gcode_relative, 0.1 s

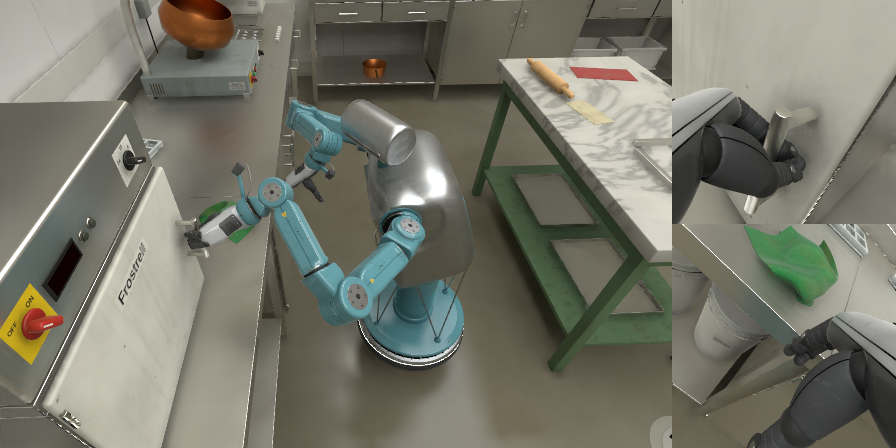R 441 23 923, -10 0 -99, 99 0 -10, 96, tips 15 -12 123, 21 106 124, 4 106 125. L 674 338 1100, 78 -33 -53, -39 -92 0, 0, tips 16 -45 123, 22 -50 126, 6 -46 123. Camera 365 986 1749, -2 -72 -70, -100 4 -1

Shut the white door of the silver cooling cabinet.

G4 P0
